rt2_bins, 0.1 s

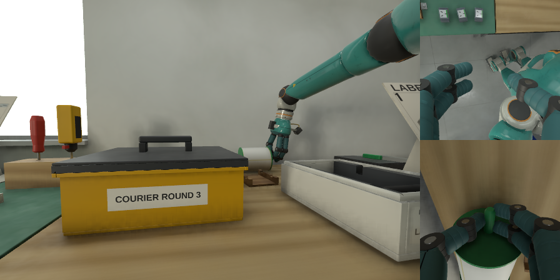R 577 -579 55, 20 11 -97, -92 37 -15, 6, tips 0 -13 145, 12 11 146, -12 10 146. L 292 269 405, 10 -27 -96, -47 -86 19, 41, tips 0 29 146, 12 -28 147, -12 -28 147. Base. Head -32 3. Camera 170 -48 152, 85 -52 -5, -52 -85 0

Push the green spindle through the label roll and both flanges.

0 127 128 127 130 127 128 255 128 128 128 128 128 128 128 128 128 128 128 128 128 128 128 173 128 128 128 128 128 128 128 128 128 128 128 128 128 128
